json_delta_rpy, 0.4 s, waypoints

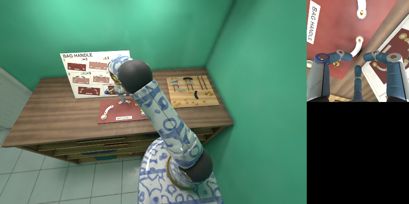R 521 288 49, 0 1 -100, 100 0 0, 29, tips 0 -23 133, 20 11 132, -19 12 132. Base. Head -6 56. Camera 11 144 710, 56 -6 -82, -10 -99 0

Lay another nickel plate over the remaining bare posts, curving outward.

{"arm": {"position": {"x": 31.5, "y": -148.1, "z": 18.2}, "rotation": {"roll": -0.3, "pitch": -0.1, "yaw": 0.8}, "thumb": {"thumb_x": 0.0, "thumb_y": 0.1, "thumb_z": 0.0}, "index": {"index_x": 0.4, "index_y": 0.1, "index_z": 0.0}, "middle": {"middle_x": 0.6, "middle_y": -0.5, "middle_z": -0.1}}}
